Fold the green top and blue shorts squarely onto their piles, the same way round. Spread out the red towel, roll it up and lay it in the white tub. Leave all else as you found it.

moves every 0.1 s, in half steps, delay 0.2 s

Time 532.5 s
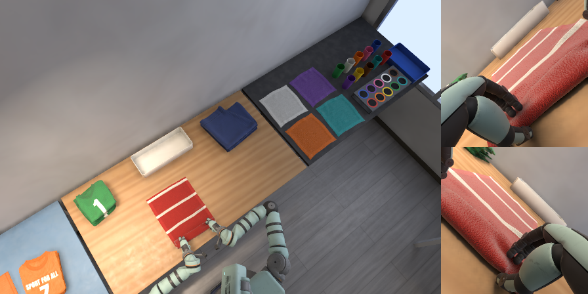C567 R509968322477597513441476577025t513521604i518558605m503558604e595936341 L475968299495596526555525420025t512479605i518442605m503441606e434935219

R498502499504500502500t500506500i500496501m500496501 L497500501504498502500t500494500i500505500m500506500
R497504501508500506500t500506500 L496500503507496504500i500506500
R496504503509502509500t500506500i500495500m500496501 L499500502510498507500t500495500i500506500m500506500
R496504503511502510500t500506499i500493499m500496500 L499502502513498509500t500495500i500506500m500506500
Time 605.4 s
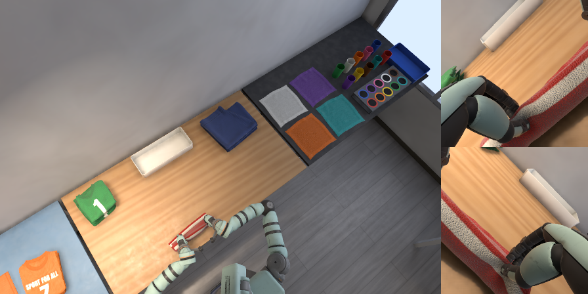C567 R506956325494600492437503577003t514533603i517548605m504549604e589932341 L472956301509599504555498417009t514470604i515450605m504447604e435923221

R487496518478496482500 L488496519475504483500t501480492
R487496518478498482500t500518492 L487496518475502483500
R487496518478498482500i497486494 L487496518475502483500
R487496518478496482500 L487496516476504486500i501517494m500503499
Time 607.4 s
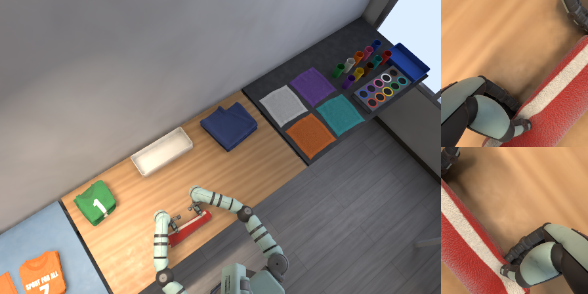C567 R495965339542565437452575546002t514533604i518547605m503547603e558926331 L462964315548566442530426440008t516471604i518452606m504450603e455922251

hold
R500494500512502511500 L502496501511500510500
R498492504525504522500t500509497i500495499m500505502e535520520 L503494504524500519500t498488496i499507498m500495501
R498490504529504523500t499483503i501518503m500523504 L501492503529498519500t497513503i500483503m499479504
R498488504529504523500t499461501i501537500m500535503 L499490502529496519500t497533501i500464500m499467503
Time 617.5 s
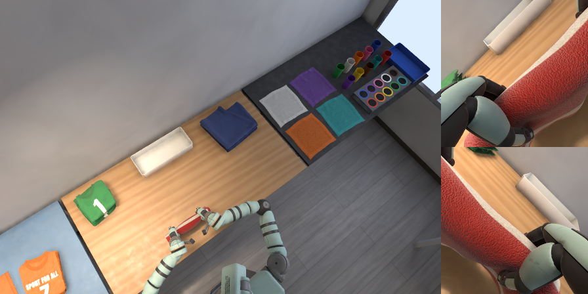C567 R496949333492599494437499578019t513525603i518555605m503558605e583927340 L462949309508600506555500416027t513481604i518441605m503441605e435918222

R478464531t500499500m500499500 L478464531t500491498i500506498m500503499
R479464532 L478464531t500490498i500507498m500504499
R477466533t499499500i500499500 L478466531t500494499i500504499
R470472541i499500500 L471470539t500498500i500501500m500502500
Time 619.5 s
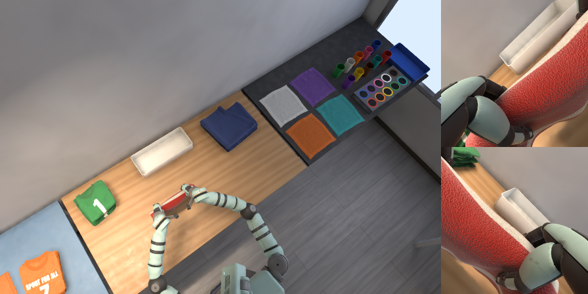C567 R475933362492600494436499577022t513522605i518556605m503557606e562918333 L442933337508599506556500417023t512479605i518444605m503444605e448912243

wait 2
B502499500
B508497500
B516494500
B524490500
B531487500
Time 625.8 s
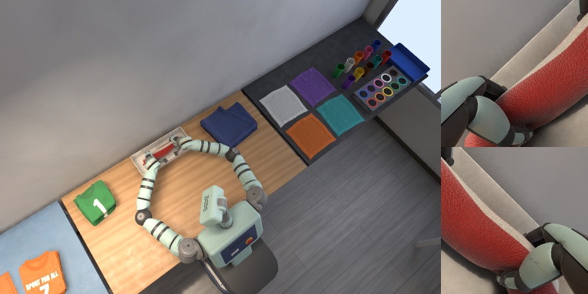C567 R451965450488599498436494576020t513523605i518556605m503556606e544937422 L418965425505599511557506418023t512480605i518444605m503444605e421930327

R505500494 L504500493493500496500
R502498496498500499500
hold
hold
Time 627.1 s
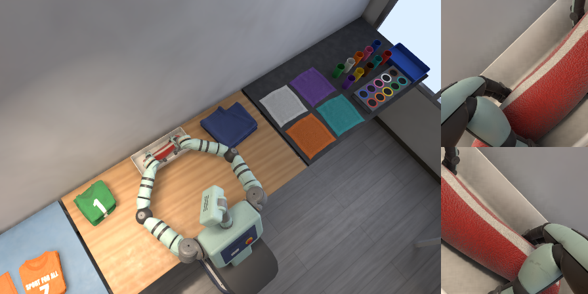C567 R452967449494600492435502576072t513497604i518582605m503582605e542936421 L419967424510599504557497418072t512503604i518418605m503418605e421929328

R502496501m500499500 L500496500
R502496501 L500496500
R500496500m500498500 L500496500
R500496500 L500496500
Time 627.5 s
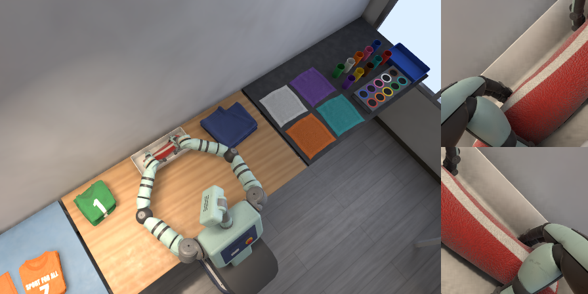C567 R451967450494600492435502576075t513496605i518583605m503584605e542936421 L419967424510599504557497418074t512504604i518418605m503418605e422929328

L500496500
R502496501 L500496500
L500496500
R500496500 L500496500
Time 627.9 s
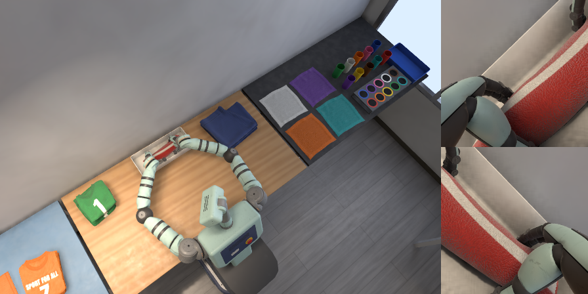C567 R451967450494600492435502576074t513496605i518583605m503582605e541936421 L418967425510599504557497418074t512504604i518418605m503418605e422929329

R500498500 L500496500
hold
R501496498
R501494498 L501494498
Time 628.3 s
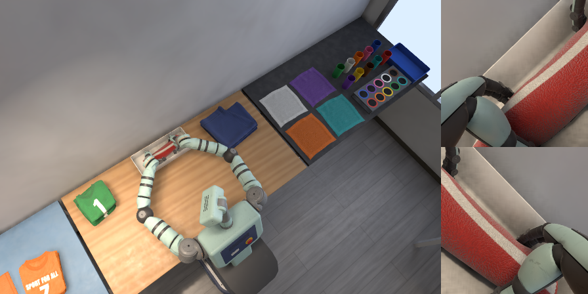C567 R451967451494600492435502576074t513496605i518583605m503582605e541936420 L418967425510599504557497418074t512504604i518418605m503418605e422929329

hold
R504492497 L503494499
R504488497 L504490497
R501484498 L502484496
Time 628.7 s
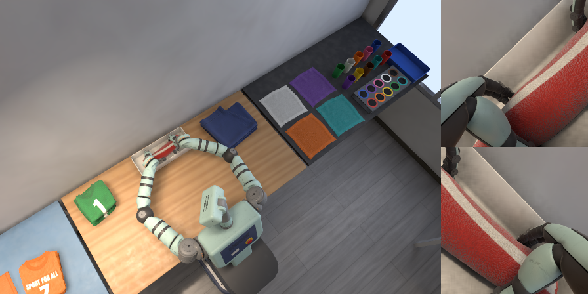C567 R451966451494600492435502576074t513496605i518583605m503582605e541936420 L418966425510599504557498418074t512504604i518418605m503418605e422929329

R501482498 L501482498
R502482496 L501482498
R504476497 L502476496
R504468497 L502468496
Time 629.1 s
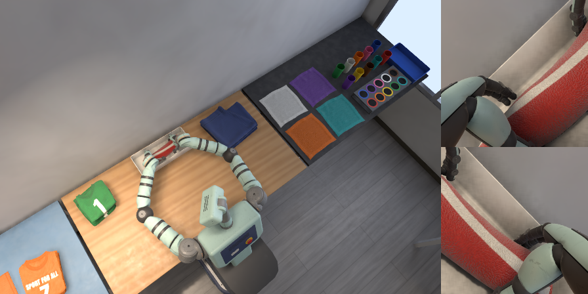C567 R451964451494600492435502576074t513496605i518583605m503582605e540935420 L418964425510599504557498418074t512504604i518418605m503418605e422928329

R502466496 L504464497
R502466496 L504466497
R503466499 L502466496
R503466499 L502466496502500501500
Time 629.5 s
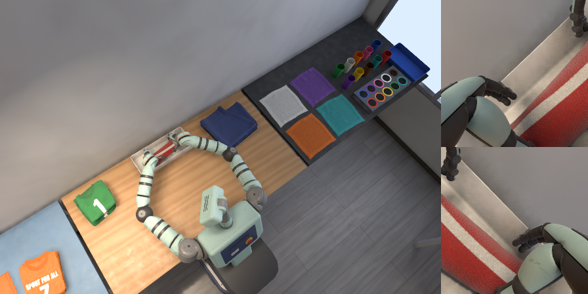C567 R451957450494600492435502576074t513496605i518583605m503582605e540931421 L418957425510599504557498418074t512504604i518418605m503418605e423924330

R504464497e494478499 L504466497
R504464496502500501500 L504464497
R506456492 L506456492501498503500
R508450488501500503500 L509450487
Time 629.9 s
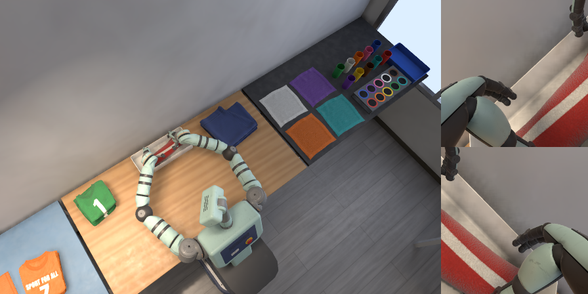C567 R451951450494600492435502576074t513496605i518583605m503582605e539928421 L418951425510599505557498418074t512504604i518418605m503418605e422922330

R510446485503500504500 L510446485502500501500
R512448486 L509448487502500501500
R507468490 L509468491
L504488496
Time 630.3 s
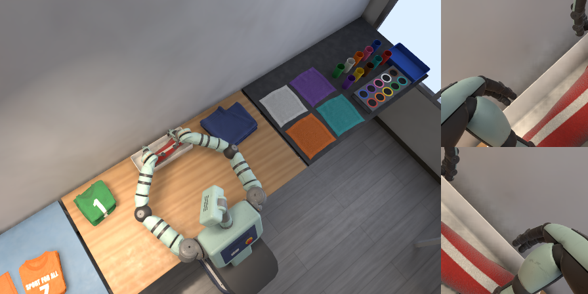C567 R452940448492600494435500576074t513496605i518583605m503582605e540923422 L419941423509599506557500418074t512504604i518418605m503418605e422917329

hold
hold
R513484484502500501500t500497499i499503500m500503500 L513484484502500501500t500502500i499498500m500498500
R524472470t500494498i500506499m500507500 L522472469504500502500t501506499i500493499m500493500
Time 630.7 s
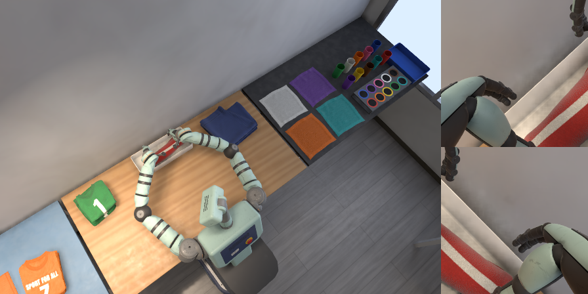C567 R453938448492600494435500576074t513496605i518583605m503582605e540921422 L420938423508599506557500418074t512504604i518418605m503418605e422915329

R530468463503500504500t500494499 L527468464m500493500
R530470463i500503499 L527470464502500501500i500496499
R536476460502500501500 L531476457502500501500t500502500
R543482455502502501500 L536482446503500504500
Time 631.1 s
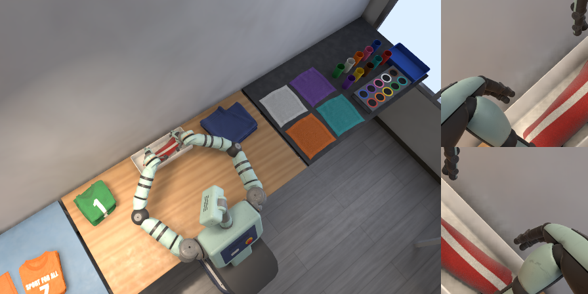C567 R457933442490599496435497576081t512490603i518588604m503589605e545921424 L424933417507599508557502418081t513509603i518411604m503411605e419913325

R549484451502500501500 L539484441
R550482449502500501500 L539484441502500501500
R550482449502500501500 L539484441502500501500
R549484451502500501500 L539486441502500501500
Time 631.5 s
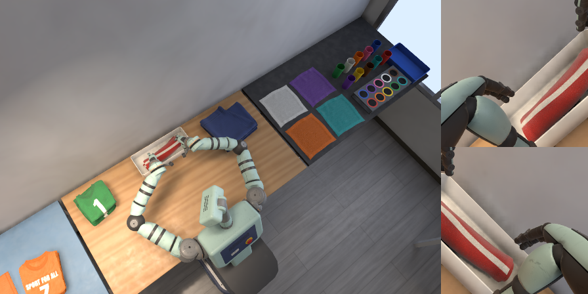C567 R467930432489599498436495576081t512489603i518589604m503589605e553919427 L432930405505599510557506418081t513511603i518411604m503411605e415910317

R545488455501500503500 L536490446
R543492459 L532492451502500501500
R540496462500500500500 L530494455
R538494461502500501500 L530494455502500501500
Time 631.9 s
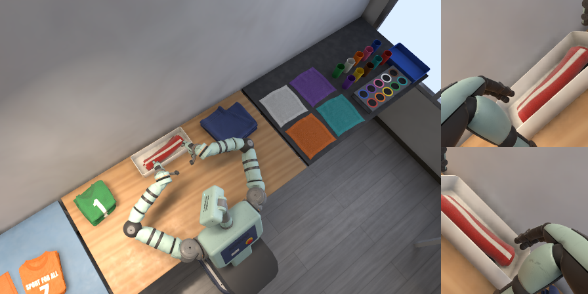C567 R477928422487599500436492576081t512489603i518589604m503589605e562915428 L440928393504599512558508419081t513511603i518411604m503411605e412906309

R540494462502500501500 L530494455501500503500
R537494463502500501500 L528496458501500503500
R523496476 L518496473
hold
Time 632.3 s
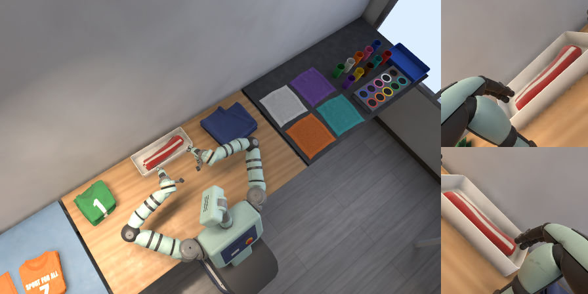C567 R485927414486599502436490576081t512490603i518589604m503589605e568911429 L446927384502599514557511419081t513511603i518411604m503411605e411903303

hold
hold
hold
hold
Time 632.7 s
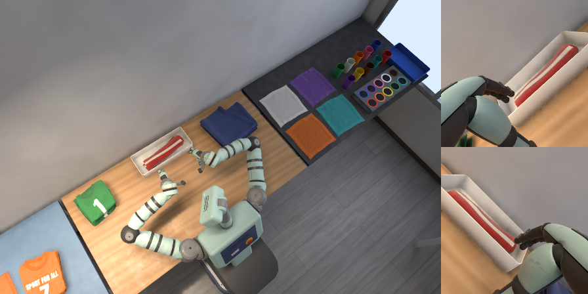C567 R487927412486599502436490576081t512490603i518589604m503589605e570910429 L447927382502599514557511419081t513511603i518411604m503411605e411902301

hold
B499500500
B493500500
B482500500
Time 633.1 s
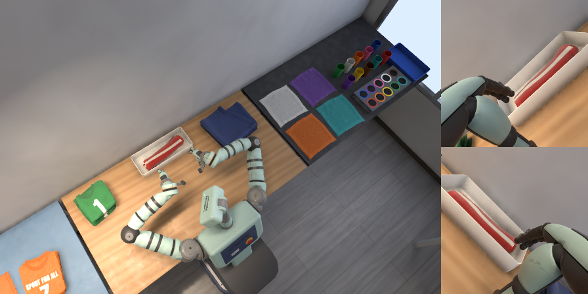C567 R487927412486599502436490576081t512490603i518589604m503589605e570909428 L447927382502599514557511419081t513511603i518411604m503411605e411902301

B471500500
B461500500
B452500500
B445500500
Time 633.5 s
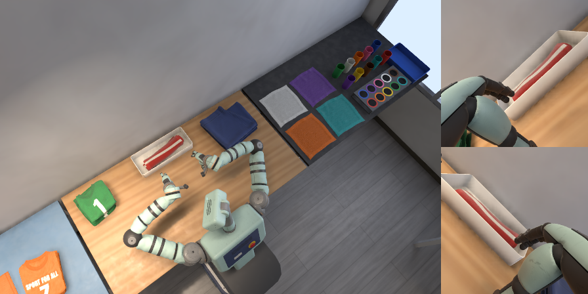C567 R492927405486599501436490576081t512490603i518589604m503589605e575909423 L452927375502599514557510419081t513511603i518411604m503411605e416902295

B440500499
B437500499
B436500500
B436500500
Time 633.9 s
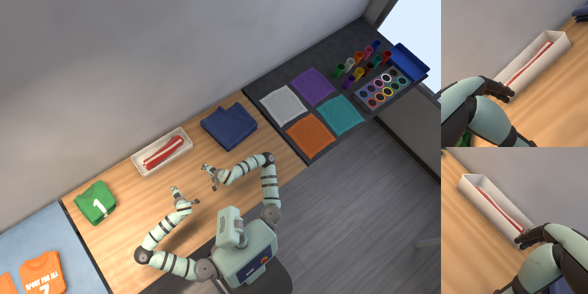C567 R510927382486599502436490576081t512490603i518589604m503589605e594909398 L470927352502599514557510419081t513511603i518411604m503411605e434902271

B438500500
B443500500
B449500500
B457500500
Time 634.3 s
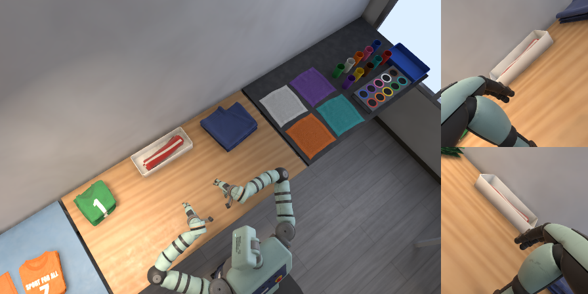C567 R525927363486599502436490576081t512490603i518589604m503589605e607910382 L485927332502599514557511419081t513511603i518411604m503411605e447902254

B467500500
B477500500
L499500502 B487500500
hold
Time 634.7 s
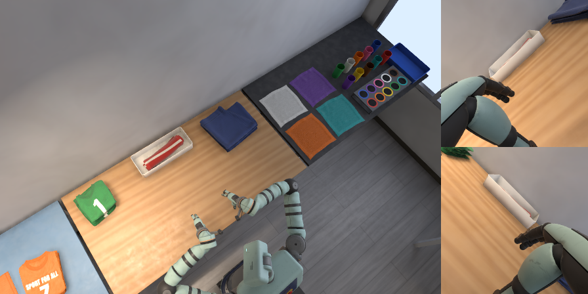C567 R536927349486599502436490576081t512490603i518589604m503589605e618910366 L496927318502599514557511419081t513511603i518411604m503411605e459902239

hold
hold
hold
hold
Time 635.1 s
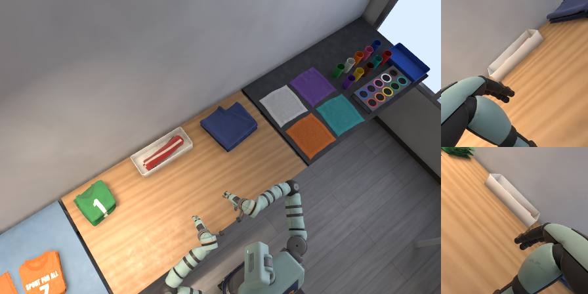C567 R537928348486599501436490576081t512490603i518589604m503589605e620910364 L497928317502599514557510419081t513511603i518411604m503411605e461902236

hold
hold
hold
hold
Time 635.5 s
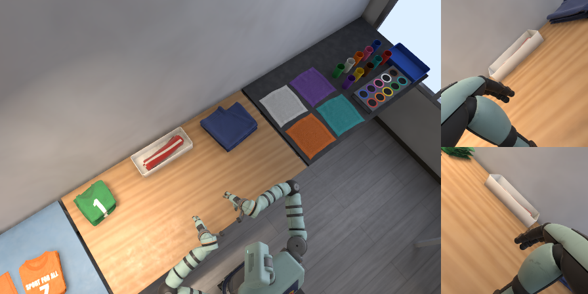C567 R537927347486599502436490576081t512490603i518589604m503589605e620909364 L497927317502599514557511419081t513511603i518411604m503411605e461902236

hold
hold
hold
hold
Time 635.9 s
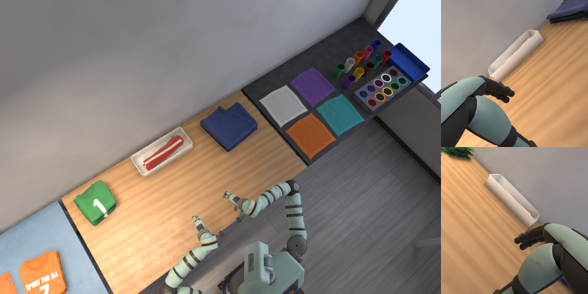C567 R537927348486599502436490576081t512490603i518589604m503589605e620910364 L497927317502599514557511419081t513511603i518411604m503411605e461902236

hold
hold
hold
hold
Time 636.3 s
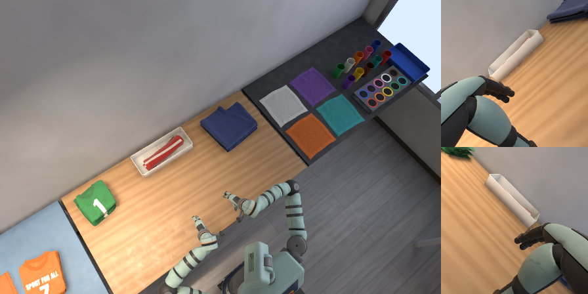C567 R537927348486599502436490576081t512490603i518589604m503589605e620910364 L497927317502599514557510419081t513511603i518411604m503411605e461902236

hold
hold
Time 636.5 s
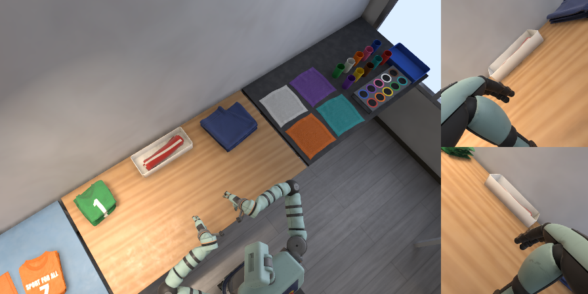C567 R537927348486599502436490576081t512490603i518589604m503589605e620910364 L497927317502599514557511419081t513511603i518411604m503411605e461902236

hold
hold
hold
hold
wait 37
done
